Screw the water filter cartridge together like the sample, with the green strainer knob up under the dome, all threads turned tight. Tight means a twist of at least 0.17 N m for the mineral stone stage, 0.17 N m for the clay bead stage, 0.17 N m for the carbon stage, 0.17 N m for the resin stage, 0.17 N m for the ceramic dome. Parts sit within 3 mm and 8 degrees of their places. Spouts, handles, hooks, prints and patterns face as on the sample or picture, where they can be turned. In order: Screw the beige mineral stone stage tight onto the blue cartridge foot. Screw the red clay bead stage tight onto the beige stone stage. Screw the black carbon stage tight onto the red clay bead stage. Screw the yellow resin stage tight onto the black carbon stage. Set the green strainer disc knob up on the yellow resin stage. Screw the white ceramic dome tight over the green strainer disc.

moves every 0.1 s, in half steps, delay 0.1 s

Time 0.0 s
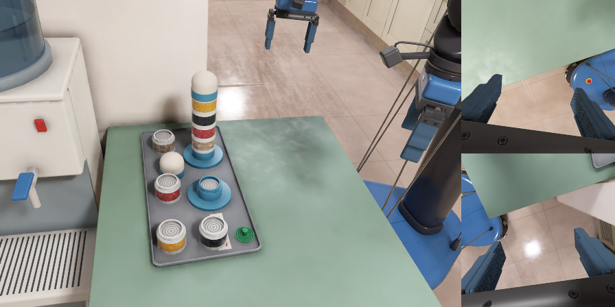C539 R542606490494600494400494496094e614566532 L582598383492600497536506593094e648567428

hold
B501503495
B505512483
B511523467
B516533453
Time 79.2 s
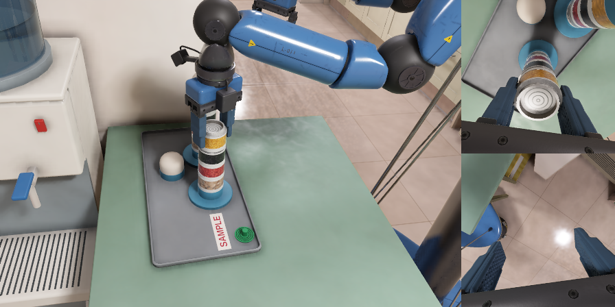C539 R532610513491600498418494557094e615570503 L497616402500600500585500553054e575570399

L501506502500616500500
L501506502500616500500
L500506500500618500500
L500506500500618500500
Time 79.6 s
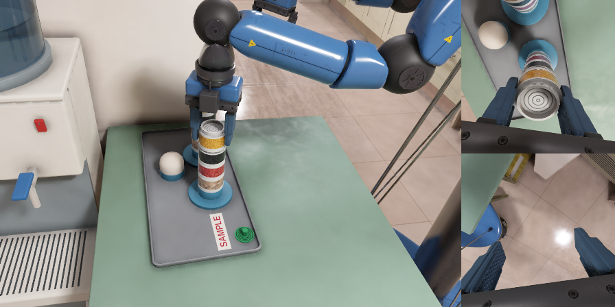C539 R533610513491600498418494557094e615570503 L497616402500600500590500457054e576570399

L503506501500616500500
L503506501500616500500
L502506499500616500500
L502504499499616498500
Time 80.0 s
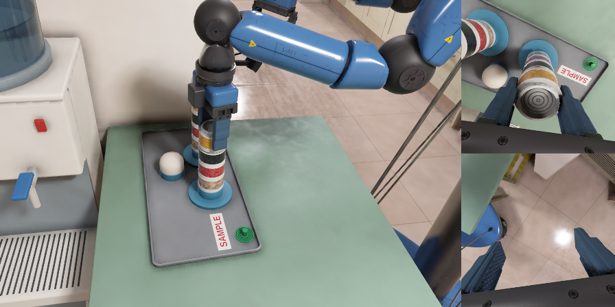C539 R533610513491600498418494557094e615570503 L497616403499600500535500406054e576570399

L502504499499618498500
L502504499500618500500
L502504499500616500500
L502504499500616500500
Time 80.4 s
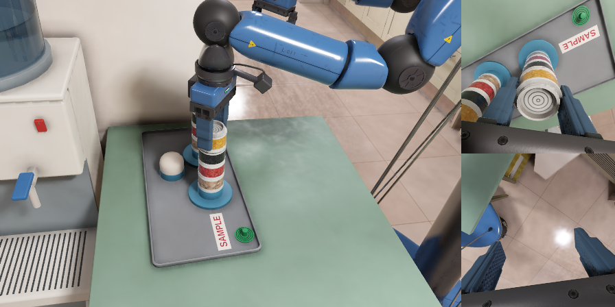C539 R532610513491600498418494557094e615570503 L497616403500600500440500420054e576570399

L502504499500616500500
L502504499500618500500
L502504499500618500500
L502504499498616501500
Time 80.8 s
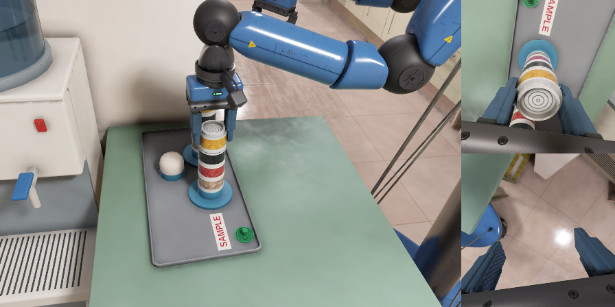C539 R532610513491600498418494557094e615570503 L497616403500600500400500496054e576570399

L500504500498616501500
L500504500500618500500
L499504498500618500500
L499504498500612500500
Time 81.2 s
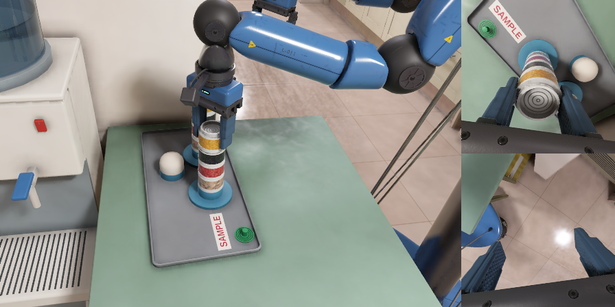C539 R533610513491600498418494557094e615570503 L497616403500600500434500575054e576570399

L500504500500596500500
L500504500500576500500
L500504500500544500500
hold
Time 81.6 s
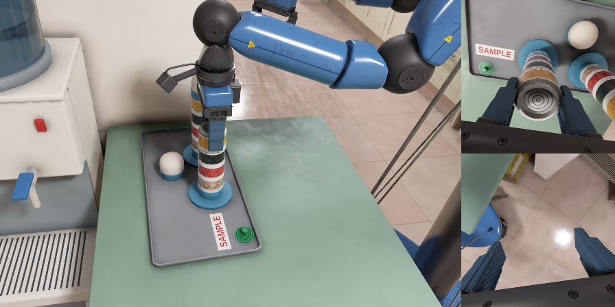C539 R533610513491600498418494557094e615570503 L497617403500600500484500599054e575570399

hold
L500500500
hold
hold
hold
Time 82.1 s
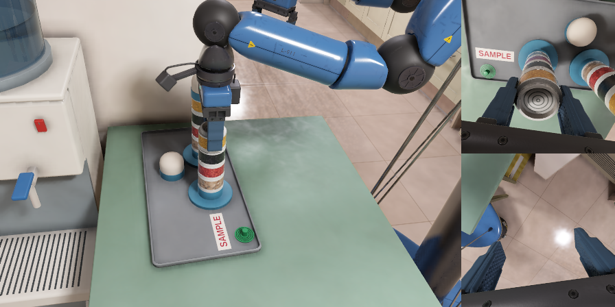C539 R532610513491600498418494557094e615570503 L497617403500600500485500599054e576570399

hold
hold
L500498500
hold
L500498500500500500512
L500500500
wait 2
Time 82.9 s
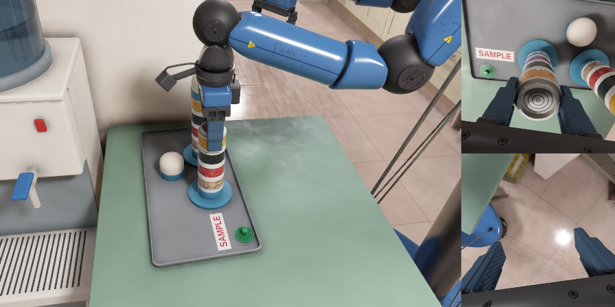C539 R532610513491600498418494557094e615570503 L497617403500600500485500599054e576570399

hold
hold
hold
L500500500500480500500
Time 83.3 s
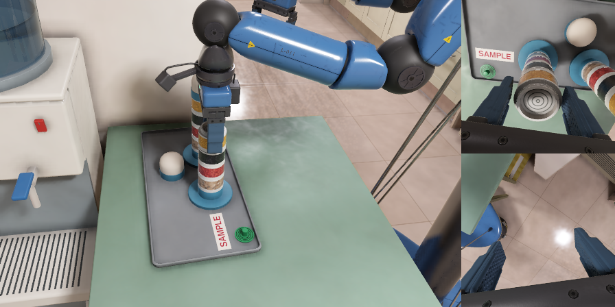C539 R532610513491600498418494557094e615570503 L497617403500600500485500599066e576570399

L502502499500450500500
L502502499500424500500
L500500500500406500500
L500500500500398500500
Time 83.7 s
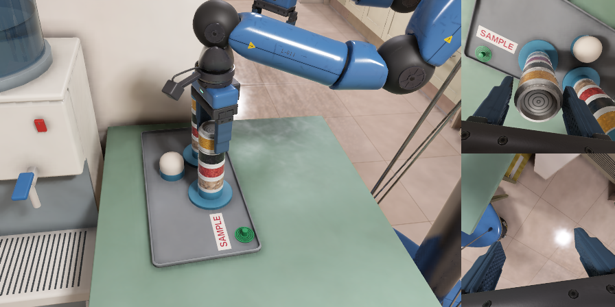C539 R532610513491600498418494557094e615570503 L497617403500600500436500577066e576570399

L500500500500396500500
L500498500500396500500
L500498500500396500500
L503498501500396500500
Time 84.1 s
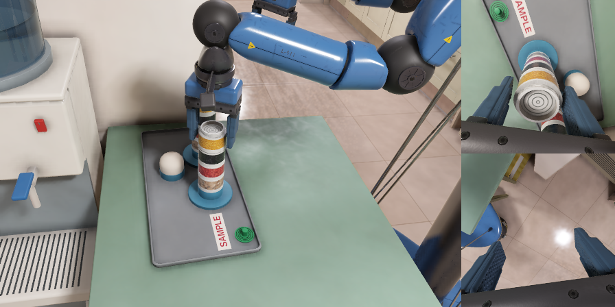C539 R532610513491600498418494557094e615570503 L497617403500600500400500508066e576570399

L503500501500394500500
L500500500500394500500
L500500500500396500500
L500498500500396500500
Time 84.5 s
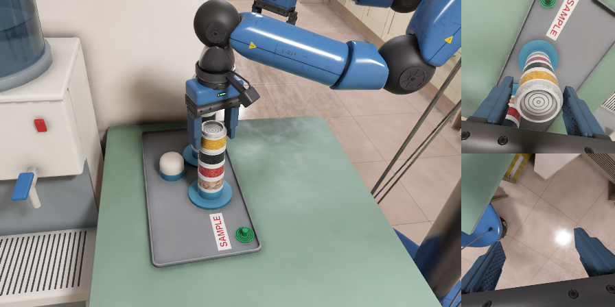C539 R532610513491600498418494557094e615570503 L497617403500600500426500433066e576570399

L500498500500394500500
L500498500500394500500
L500500500500396500500
L500500500500396500500
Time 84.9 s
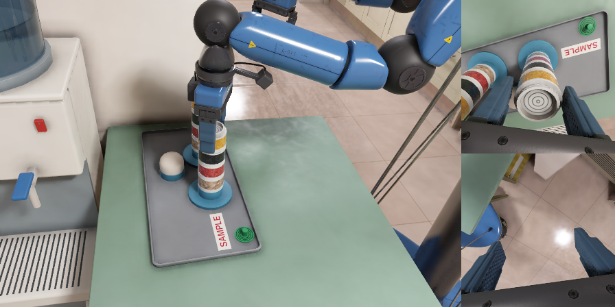C539 R532610513491600498418494557094e615570503 L497617403500600500497500400066e576570399

L500498500500396500500
L502498499500396500500
L502498499500396500500
L500500500500402500500
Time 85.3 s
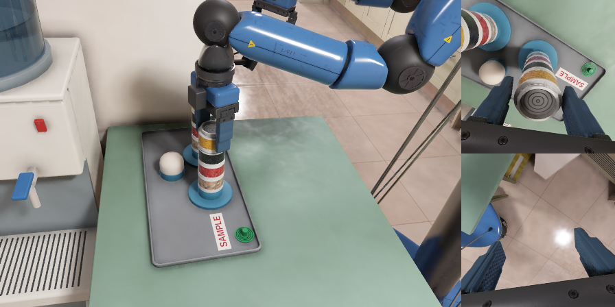C539 R532610513491600498418494557094e615570503 L497617403500600499562500422066e576570399

L500500500501416502500
L500500500501444502500
L502498499500476500500
hold
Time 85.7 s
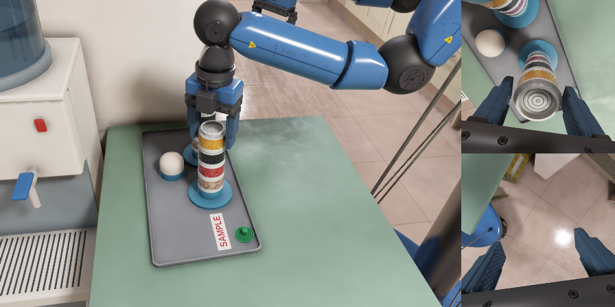C539 R532610513491600498418494557094e615570503 L497617402500600500593500464066e576570399

L500500500500502500460
L501500502500502500460
L501500502500500500460
L500500500
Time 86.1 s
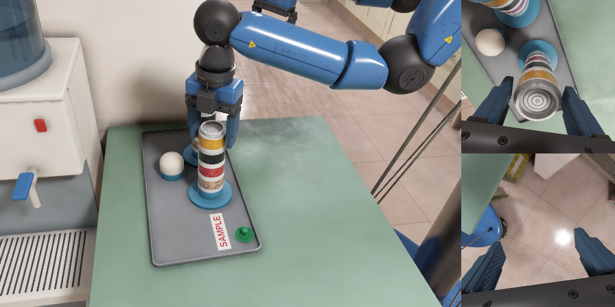C539 R532610513491600498418494557094e615570503 L497616403500600500594500465066e576570399

L500500500500500500460
L500500500500500500490
L500500500500500500490
L502500499500518500490
L502500499500546500500
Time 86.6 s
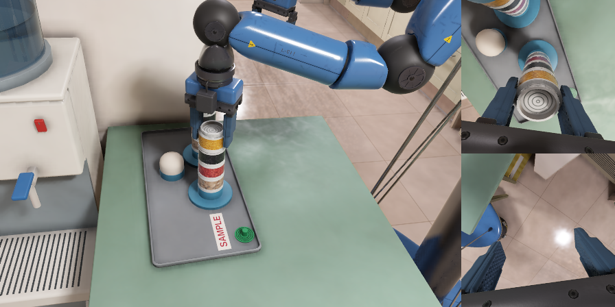C539 R532610513491600498418494557094e615570503 L497617403500600500594500465054e576570399

L500502500500572500500
L500504500500590500500
L500504500500600500500
L500506500500604500500
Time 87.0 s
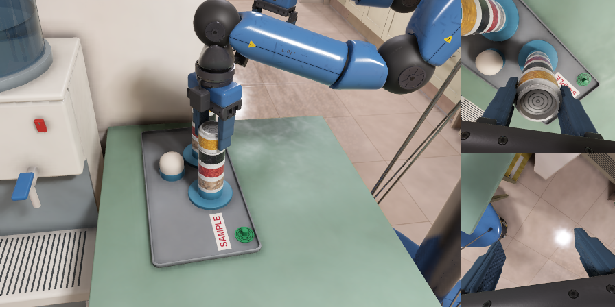C539 R533610513491600498418494557094e615570503 L497617403500600500557500418054e576570399

L500508500500604500500
L500510500500602500500
L500510500500602500500
L500512500500602500500
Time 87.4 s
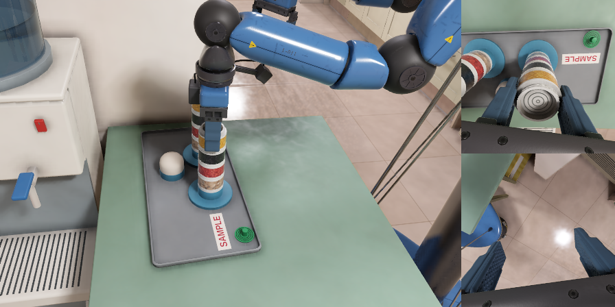C539 R533610513491600498418494557094e615570503 L497617403499600500481500402054e576570399

L500514500499604498500
L500514500499604498500
L502516499500602500500
L502518499500602500500
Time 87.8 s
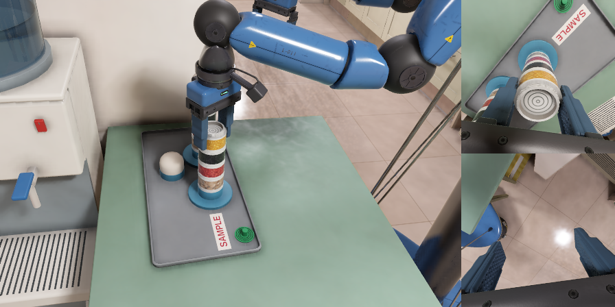C539 R533610513491600498418494557094e615570503 L497617403499600500417499444054e576570399

L500518500499602498500
L500520500499604498500
L500520500499596498500
L502520499500586500500
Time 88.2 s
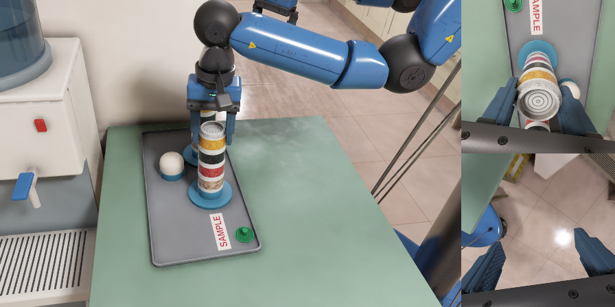C539 R533610513491600498418494557094e615570503 L497617403500600500400500510054e575570399

L502520499500572500500
L500520500499558498500
L500520500499538498500
L502520499500518500500
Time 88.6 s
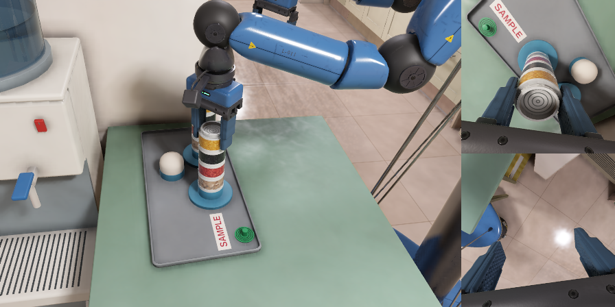C539 R533610513491600498418494557094e615570503 L497617403500600500420500560054e575569399

hold
hold
L502510499
L503502498499502498517
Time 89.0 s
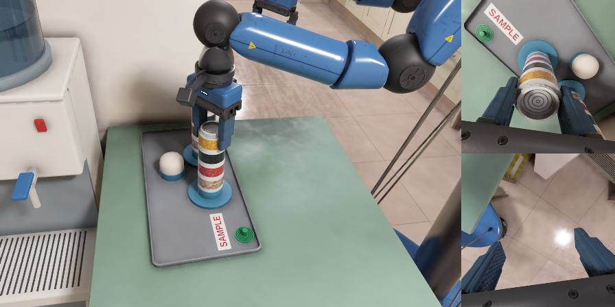C539 R533610513491600498418494557094e615570503 L497617403500600501424499565054e575570399

hold
L502502499
hold
hold
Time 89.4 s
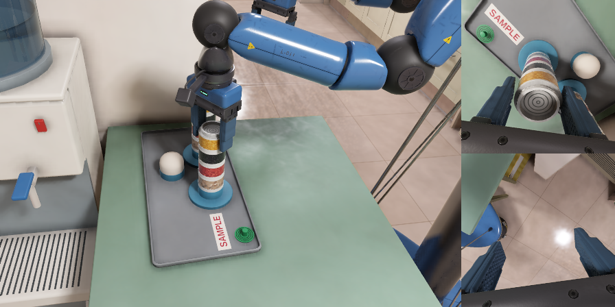C539 R532610513491600498418494557094e615570503 L497617403500600500425500566068e576570399

hold
L500496500499502503500
L497484499497504507500
L498468497495506510500
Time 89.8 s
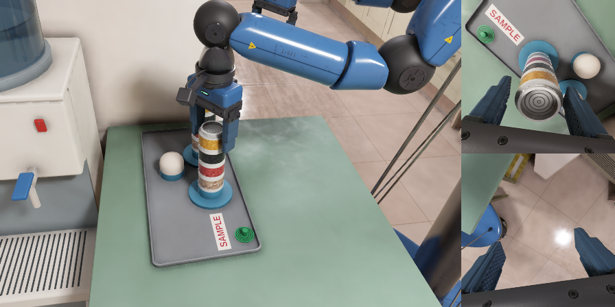C539 R532610513491600498418494557094e615570503 L497617403500600500425500566071e576570399

L498442489492508517500
L497426478488512522463
L501452447486514523500
L507492415485514524500
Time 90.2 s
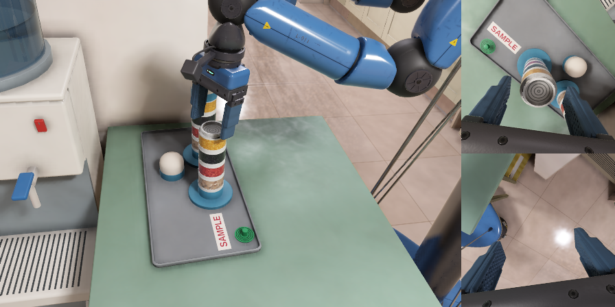C539 R532610513491600498418494557094e615570503 L496604399484599493431494572071e582572398

L523522407485514524500
L541534416485512524500
L561538432483512525500
L571544451483512525500
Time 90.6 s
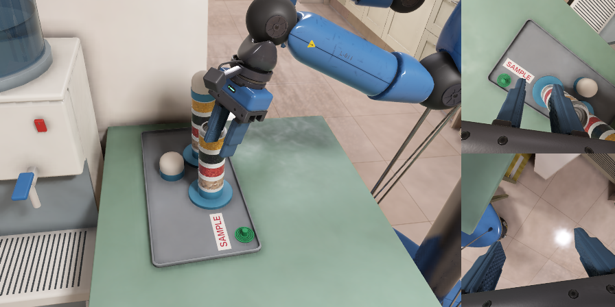C539 R532610513492600498418494557094e615570503 L501608382468594486439491579034e596575396

L559562469482512524500
L536578482479512523500
L514590489479512523500
L498594494481512522500
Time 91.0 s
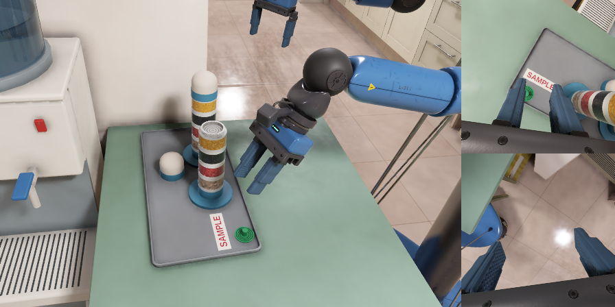C539 R533610513491600498418494557094e615570503 L514623373448582476450493586034e624575400

L493580497481510522500
L494562499481508522500
L497542499483508518500
L498522501489506512500
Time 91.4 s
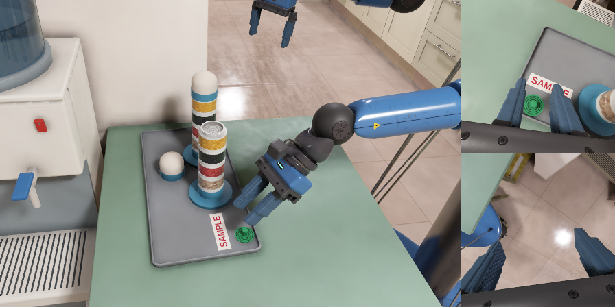C539 R532610513491600498418494557094e615570503 L512640372434568470457499590034e627575400

L499510503
L498504501499500503500
hold
hold
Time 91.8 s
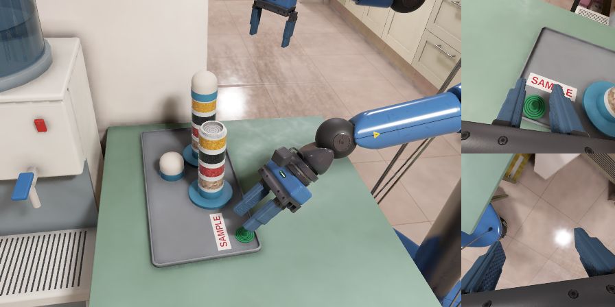C539 R533610513491600498418494557094e615570503 L512642373430564469459500591034e627575400

L501510502
L502522503
L501532504
L501534502
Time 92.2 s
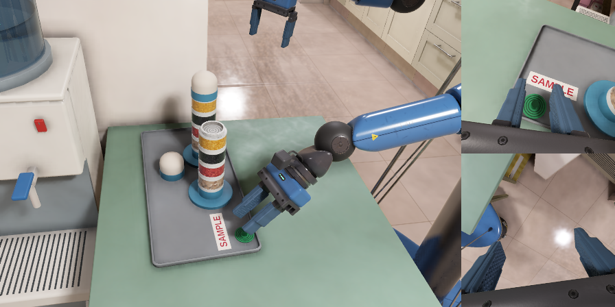C539 R532610513491600498418494557094e615570503 L512645373430564469459500591034e626575399

L500526500
L500516500
L500508500
hold
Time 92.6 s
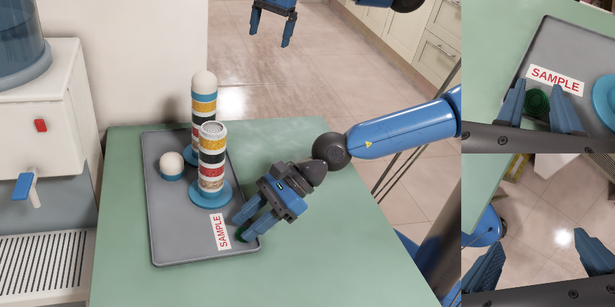C539 R532610513491600498418494557094e615570503 L512650373430564469459500591034e624575399

hold
L500498500500500500466
hold
hold
hold
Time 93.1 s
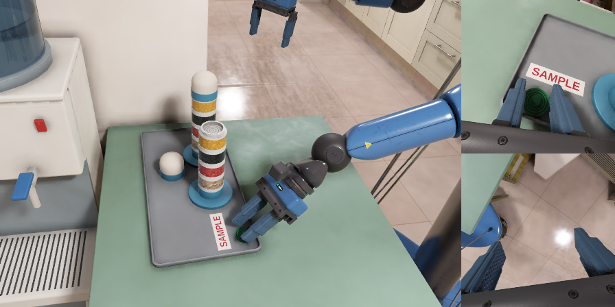C539 R532610513491600498418494557094e615570503 L512650373430564469459500591027e624575399

hold
hold
L502498499
L502486499502500496500
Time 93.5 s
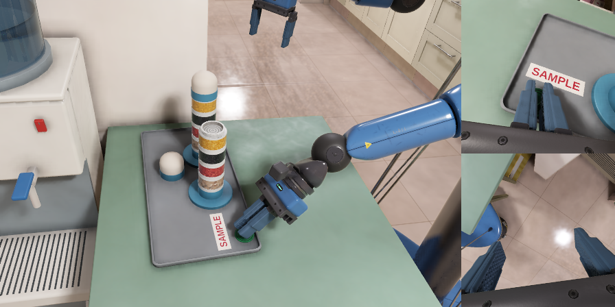C539 R532610513491600498418494557094e615570503 L512650373430564469459500591011e624575399

L503470501502500492500
L501444502503500491500
L501422502507500488500
L503410501506500487500
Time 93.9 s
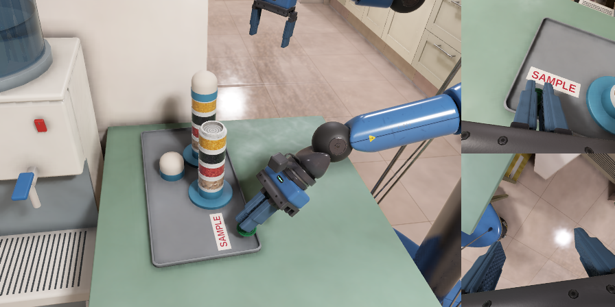C539 R532610513491600498418494557094e615570503 L512643373433568470459500591011e626575399

L503406501504502488500
L501404502506500487500
L499406506506500487500
L484414523503500491500
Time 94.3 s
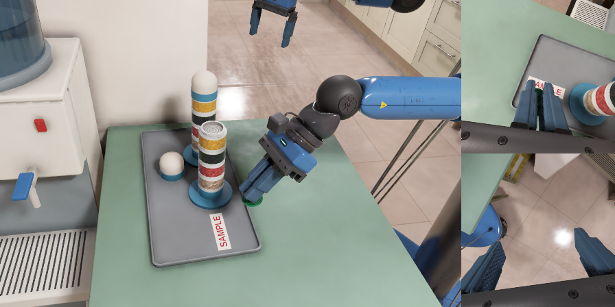C539 R532610513491600498418494557094e615570503 L513622374440576474459500591011e627575400

L468426542503500493500
L457442559502500496500
L449458569
L445468574
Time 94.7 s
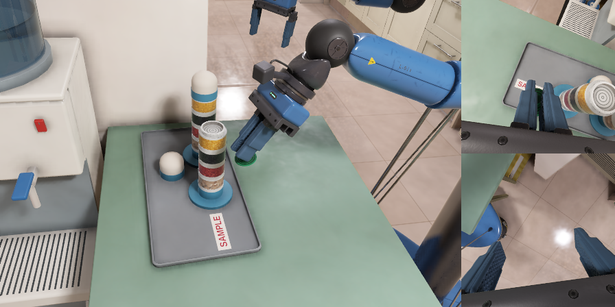C539 R532610513491600498418494557094e615570503 L507606382445580475460500591011e618576398

L450476573
L457492562
L467504548
L481512529
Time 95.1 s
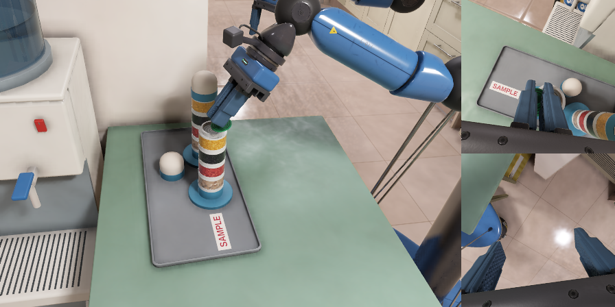C539 R532610513491600498418494557094e615570503 L496601398445580475459500591011e604576399

L493514512500500500500
L498510501
hold
hold
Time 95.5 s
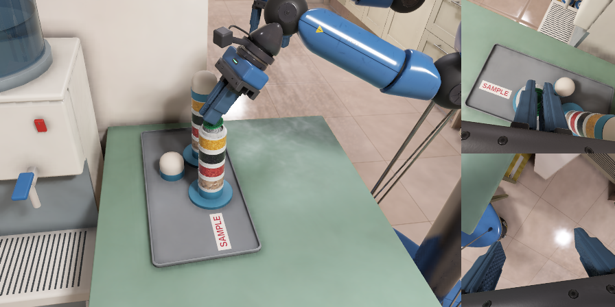C539 R532610513491600498418494557094e615570503 L494604402445580475459500591011e602576399

hold
L500500500
L500504500
L500506500
L500508500
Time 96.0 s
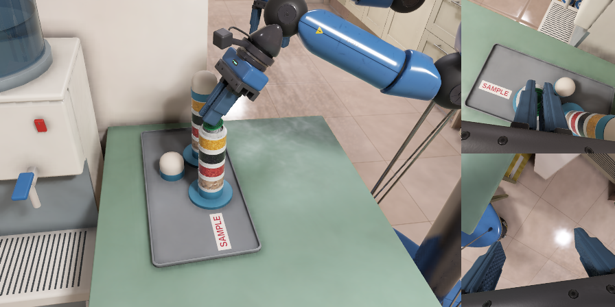C539 R532610513491600498418494557094e615570503 L494604402445580475459500591011e602576399

L500508500499500506500
L500506500494500513500
L503504501491500520500
L503504501491500523500
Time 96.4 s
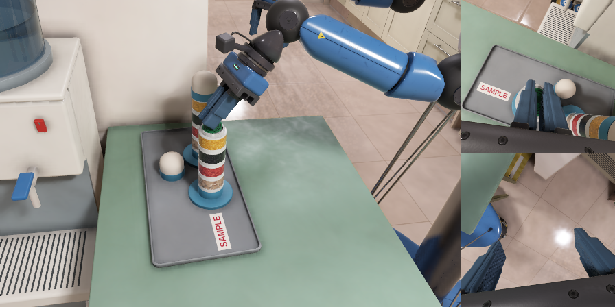C539 R532610513491600498418494557094e615570503 L493606402440575473459500591011e606576398

L503502501491500520500
L504502502493500514500
L503502501495500508500
L500500500
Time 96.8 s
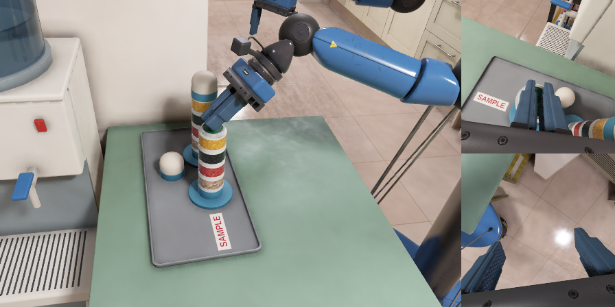C539 R532610513491600498418494557094e615570503 L494607402431565469459500591011e611576397

hold
hold
L500498500500500500510
L500498500500500500506
hold
